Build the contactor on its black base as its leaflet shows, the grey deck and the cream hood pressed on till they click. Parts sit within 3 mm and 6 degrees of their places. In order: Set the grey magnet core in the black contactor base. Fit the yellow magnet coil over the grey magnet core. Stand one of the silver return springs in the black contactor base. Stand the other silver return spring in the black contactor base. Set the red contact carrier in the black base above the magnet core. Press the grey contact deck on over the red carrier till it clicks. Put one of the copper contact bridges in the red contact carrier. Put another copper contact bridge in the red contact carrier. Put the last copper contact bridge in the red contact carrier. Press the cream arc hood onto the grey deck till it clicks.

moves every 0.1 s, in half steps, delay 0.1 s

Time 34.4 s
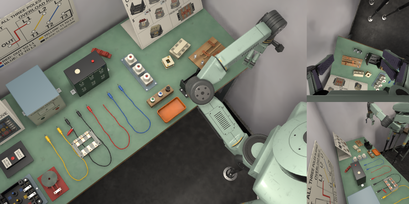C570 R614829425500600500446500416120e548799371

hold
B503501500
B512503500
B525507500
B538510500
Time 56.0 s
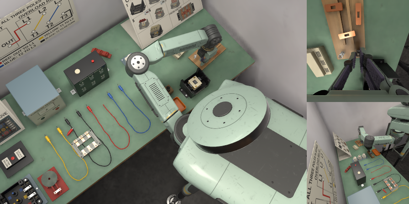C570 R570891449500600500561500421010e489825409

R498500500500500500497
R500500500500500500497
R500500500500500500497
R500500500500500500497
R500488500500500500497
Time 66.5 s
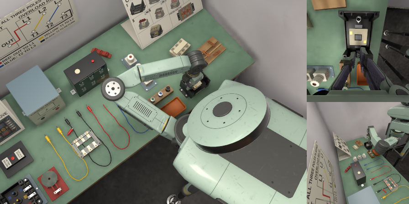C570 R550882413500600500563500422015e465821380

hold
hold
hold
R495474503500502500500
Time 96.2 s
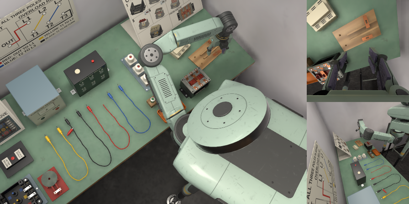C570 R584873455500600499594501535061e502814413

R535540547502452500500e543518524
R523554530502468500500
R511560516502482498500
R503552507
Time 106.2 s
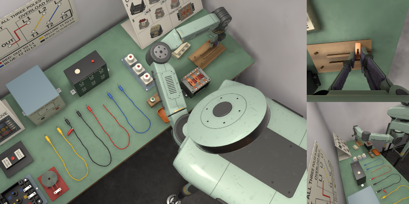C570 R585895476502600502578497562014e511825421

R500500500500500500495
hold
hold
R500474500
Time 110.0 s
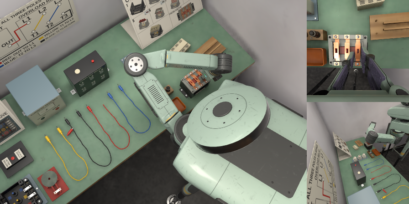C570 R567878421483596521578500562019e488813403

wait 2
R497482508500510500500
R493466517496520499530
R481470541492536501500
R468488566488552500500
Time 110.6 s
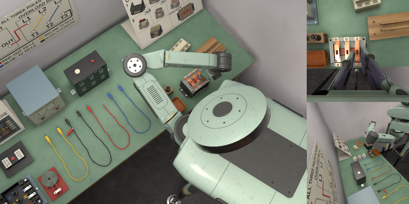C570 R567874423484596521582501557019e486813402

R460500580486562500500e458556485
R457502582488564500500e466556488
R459500576488562500500e477544492
R458500580487564502500e486536498
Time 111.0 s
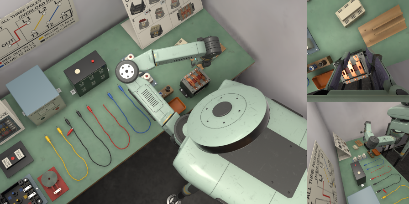C570 R559873437492598517598504521048e479823399

R458500580487564502500e493530503
R460502578488564500500e501528508
R460502576488562500500e508504510
R461504574490562500500e514486511
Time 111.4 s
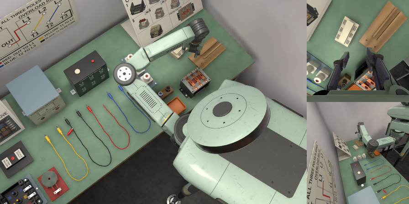C570 R550873453498600509597504476049e477830399

R463512571491556503500
R470524558492546501500
R481536537494530501500
R491538519498516500500
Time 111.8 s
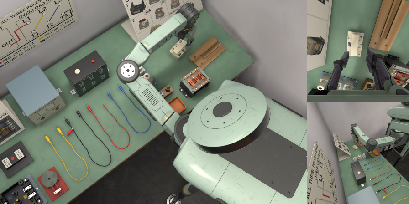C570 R543875467500600501581501441049e480829403

R499532506
R500522502502502500500
R500512500
hold
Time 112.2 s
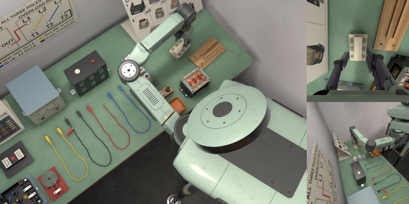C570 R541882470500600500576500435049e481833404

hold
hold
hold
R502516500
R502532500
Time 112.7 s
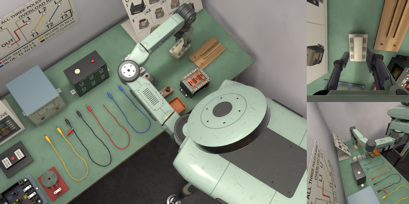C570 R541882470500600500576500435049e481833404

R502542500
R502538500
R500530500
R500520500500500500469
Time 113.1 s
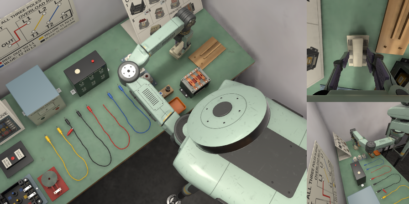C570 R542890470500600500576500435049e480837404

R500510500
R500506500
R500502500
hold
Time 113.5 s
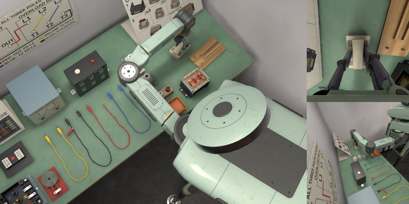C570 R542892470500600500576500435033e480838404

hold
hold
hold
R500474500
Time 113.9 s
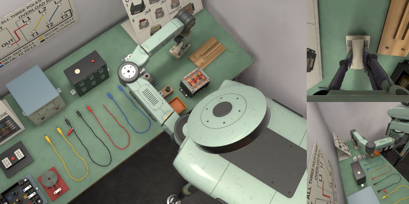C570 R542892470500600500576500435028e480838404

R500446500
R500418500
R501408496
R507406483500502500500e506438491
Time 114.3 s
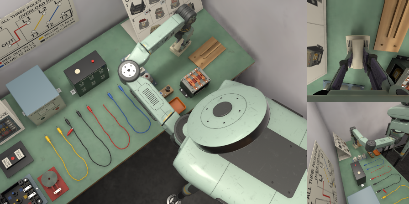C570 R542881470500600500576500435027e481833404

R513414462500504500500e499430480
R522440431500508502500e489446472
R531460402500512500500
R538478383498514500500
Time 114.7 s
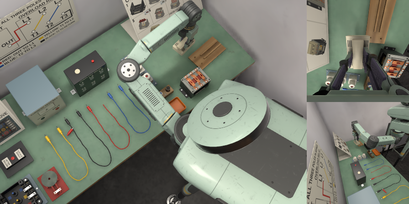C570 R545866460499600501573501432027e480821400

R539484377498514500500
R539486379498512500500
R536488384498512500500
R531492400496512499500
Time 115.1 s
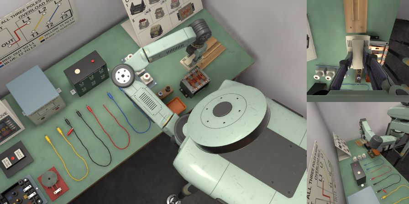C570 R553862435500600502567502426027e475817393

R526500421496510499500
R520510445
R512518466498504500500
R505522485
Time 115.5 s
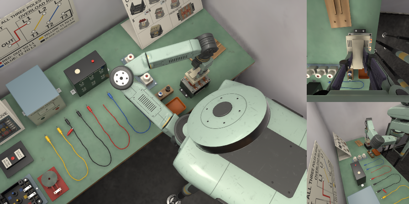C570 R558863421499600501562501422027e474815390

R503520494
hold
hold
R500500500
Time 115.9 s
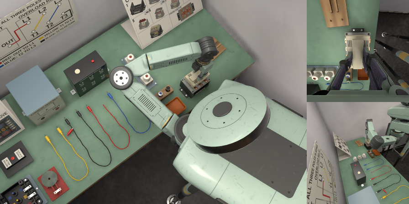C570 R559866419500600500561500421027e474816391

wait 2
R498514500
R498528500
R500530500
R502520502
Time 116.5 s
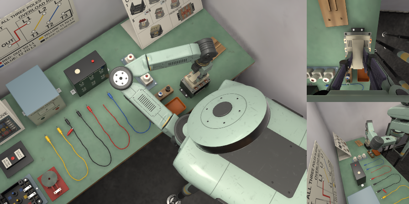C570 R559870419500600500561500421027e474818391

R500518500e497514504
R500516500
R500510500
hold
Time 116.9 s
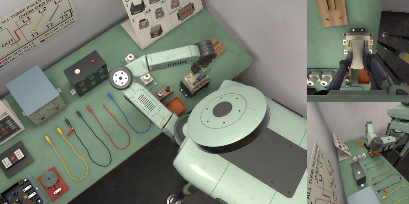C570 R559873419500600500562500421027e473820392

hold
R500508500
R500514500
R500520500
R500526500
R500526500
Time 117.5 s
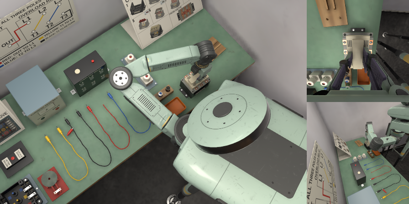C570 R559873419500600500562500421027e473820392

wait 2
R500512500
R500500500
R500496500
hold
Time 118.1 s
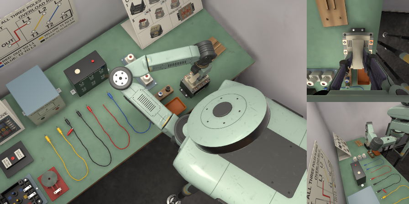C570 R559873419500600500562501421027e473820391

hold
R500498500
R500500500498500500511
hold
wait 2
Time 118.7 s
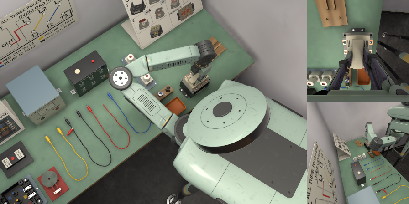C570 R559873419500600500562500421033e473820391

hold
hold
R500480500
R500456500
R500430500
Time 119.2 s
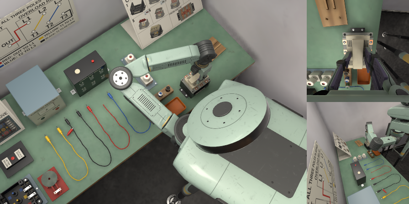C570 R559872419500600499562500421039e473820391

R500420500
R500416500
R502424500e513470498
R502440500e510478500
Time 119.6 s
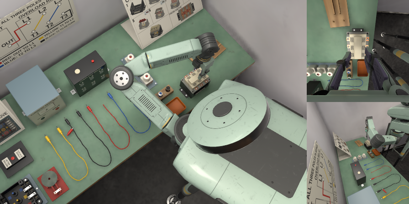C570 R559857419500600500562500421039e475813390

R500458500e508484499
R500478500
R500492500
hold
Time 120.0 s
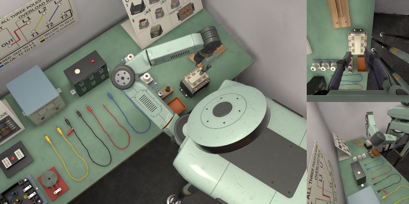C570 R559847419500600500562500421039e477809390

hold
hold
hold
hold
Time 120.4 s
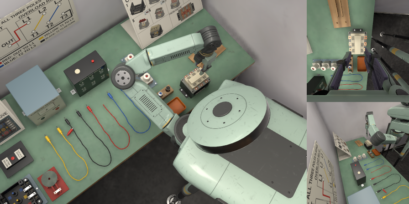C570 R559847419500600500562500421039e477809390

hold
hold
hold
hold
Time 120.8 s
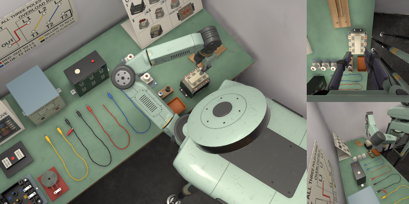C570 R559847419500600500562500421039e477809390

done
